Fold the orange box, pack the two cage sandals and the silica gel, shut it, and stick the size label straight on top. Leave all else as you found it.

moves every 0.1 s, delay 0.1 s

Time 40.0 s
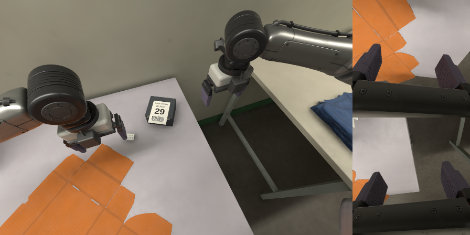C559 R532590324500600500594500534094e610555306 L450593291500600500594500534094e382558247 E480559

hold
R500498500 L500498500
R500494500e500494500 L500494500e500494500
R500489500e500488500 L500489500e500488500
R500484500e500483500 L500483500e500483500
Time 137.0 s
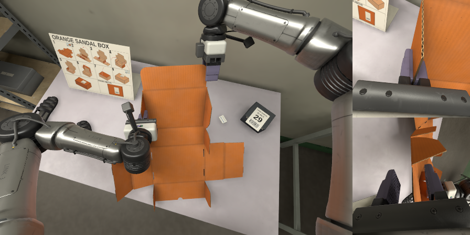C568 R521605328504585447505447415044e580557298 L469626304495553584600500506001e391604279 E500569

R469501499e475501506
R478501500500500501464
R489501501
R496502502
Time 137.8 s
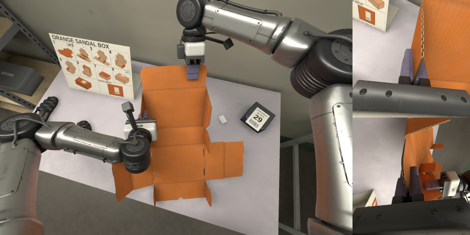C568 R511606328503585447506447415001e572559300 L469626304495554584600500506001e391605279 E500569

R499520516513501500500 L500516516493500500500
R499533524520501501500 L499527524489500500500
R498542528526501501500 L498535529486500499500e496500497
R498550528531501501500 L498540531485500499500e498500499
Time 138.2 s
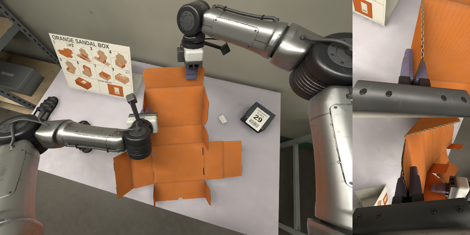C568 R511618337501596471506471405001e573562300 L469637313495567574600500506001e389605278 E500569

R498555527534500501500 L498543531484500499500e502503500
R500559524535500501500 L499545528484500498500e506506501
R500558520534500501500 L499543525485500498500e509506503
R500549514529500501500 L499534519487500499500
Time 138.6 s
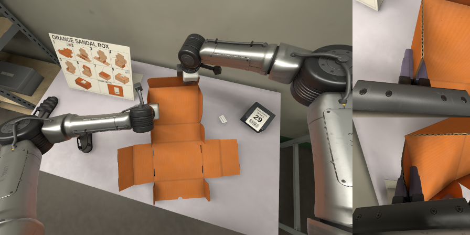C568 R510642347498598520505520402001e577568299 L468656326497583556600500506001e392606278 E500569

R500540509523500501500 L499526514489500499500
R499535507520500500500e504539495 L500523511491500499500
R498535505520500500500e512569485 L500523510492500499500
R499534503521500501500e515586474 L500521508492500499500
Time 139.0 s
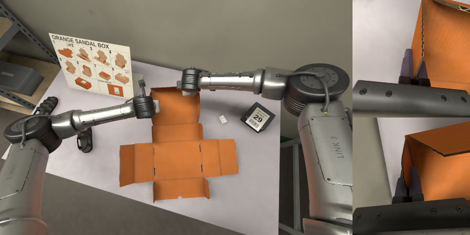C568 R509658351497586550505551414001e580587296 L468667331497591542600500506001e396609279 E500569

R500533502522500501500e510584467 L501519507492500499500
R500532502524500501500e502578461 L501518507493500499500
R500530502525500501500e496575454 L501517507493500499500
R499529500526501501500e488574446 L501516505493500499500
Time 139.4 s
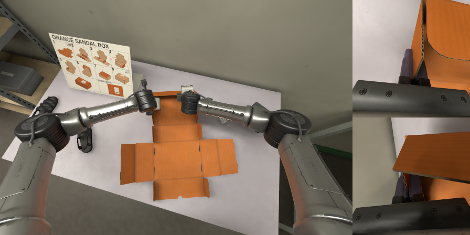C568 R510671352494564577503577436001e582620280 L467676335498596529600500506001e400610281 E500569

R499526499525501501500e480568443 L501514504494500499500
R500522499521501501500e473557443 L501511503495500499500
R501515499514501500500e477537459 L501506502497500499500
Re488516481 L501502501
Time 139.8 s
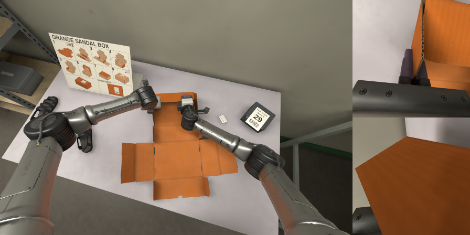C568 R510680352493540592501592460001e576640262 L467681336498598520600500506001e403611282 E500569

hold
hold
hold
hold
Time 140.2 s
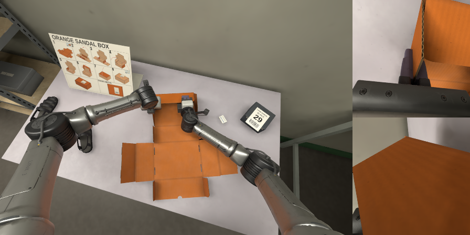C568 R510680352494537593501593463001e573644257 L467681336499598520600500506001e404612282 E500569

hold
R500501500500500499511
hold
hold
hold
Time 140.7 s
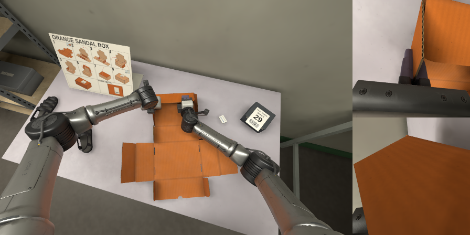C568 R510681352494537593502593463013e573644257 L468681336499598520600500506001e404612282 E500569

hold
R500496493498500499500e502503494
R501490484496500499540e505507486
R502485471494500500540e508513475
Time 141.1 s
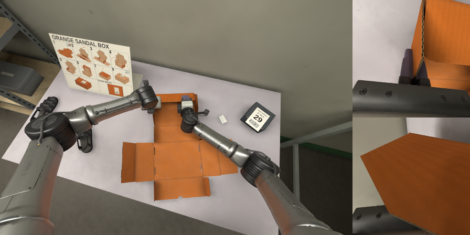C568 R510679349494540591503592460021e574646254 L468681336499598521600500506001e404612282 E500569

R503481461492500500539e506518464
R503481454492501499500e507516462 L500505500498500500500
R503485451494501499500e511511467 L500512502494500500500
R504489451496500500500e515507471 L500521505490500499500
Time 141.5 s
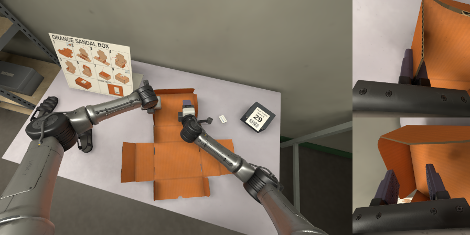C568 R511671330495550587503587450057e578652240 L467683337499599517600500506001e406612283 E500569

R504490450496500500500e515506471 L501527507487500499500
R503491448495500500500e512505471 L501525512489500499500
R503491448495500499500e511504471 L500516520493501500500
R503491449495500499500e510503471 L500507528496502500500
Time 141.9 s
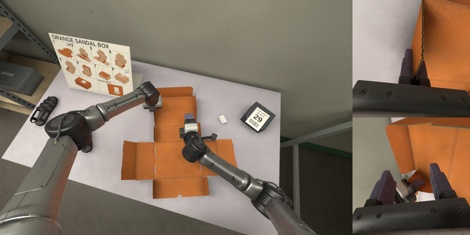C568 R512667308495556583504583444060e584654227 L468693342500600501600500505001e417615285 E500569

R504491450496501500514e509502471 L500503533499502500500
R503492449495501500500e507502470 L501501530501502500500
R502494448494501500500e505502469 L501501523
R501498447493502500500e502502468 L500500514
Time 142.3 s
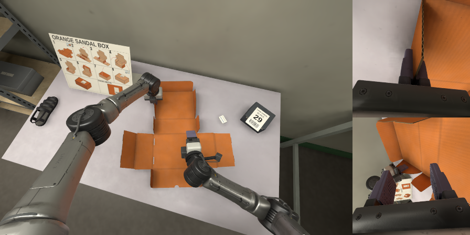C568 R514664286495562578503578438062e587655214 L468693354501600498600499502001e433614289 E500569

R501502447492503499500e499501466
R501509449492503499500e500499465
R502515451493503500500e504497465
R505523455494502500500e511493467
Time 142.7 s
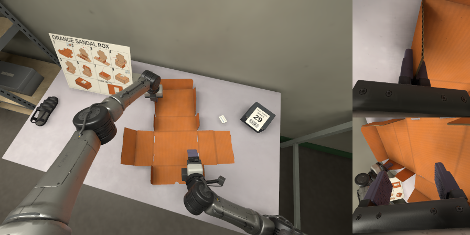C568 R514667264498570571501571430074e588654200 L468693355500600499600500502001e434613289 E500569

R507530459495501500500e516490470
R507530467497500500500
R505523475498500500500e509492478
R503513485e503495483
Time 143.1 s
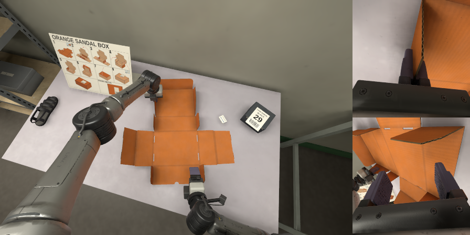C568 R517678249499574568501568426074e593650188 L468693355500600499600500502001e434613289 E500569

R501505494499500500500e501498492
Re500500498
hold
R500500500
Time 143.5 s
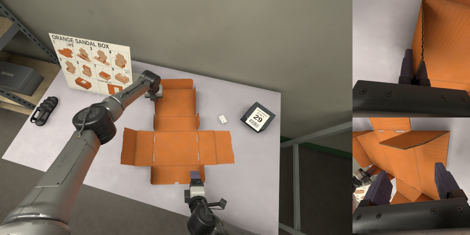C568 R517680248499574567501567426074e593650186 L468693355500600499600500502001e434613289 E500569

R504502500
R510504501e508495495
R518505502e512491488
R523505502e514488485
R521504502e513489487
